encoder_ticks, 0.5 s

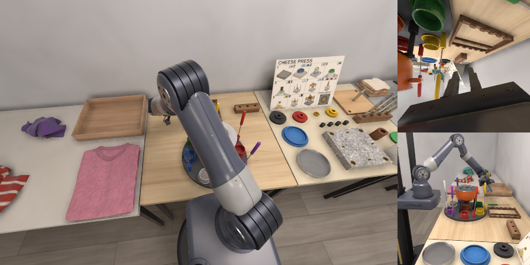R joints -30 56 76 -60 74 112, 580 90 164, 33 -77 -54, 81 53 -26, 24. Torso joints 549. Base. Head -7 54. Camera 13 146 764, 58 -7 -81, -12 -99 0
1702,2687,2908,1362,2886,3321,24,549,0,0,2048,1970,2667

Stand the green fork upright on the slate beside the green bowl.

1763,2683,2897,1521,2607,2948,24,549,0,0,2048,1969,2667
